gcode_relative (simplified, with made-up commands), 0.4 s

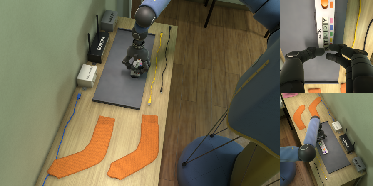R 690 20 52, 0 -1 -100, -98 -20 0, 6, tips 0 -16 159, 15 15 161, -15 9 159. Camera 314 925 1098, 22 -58 -79, -89 -44 8

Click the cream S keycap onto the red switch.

G91 G1 X1.3 Y1.6 Z-1.2 A0.1 B0.1 C-0.5 S0.0
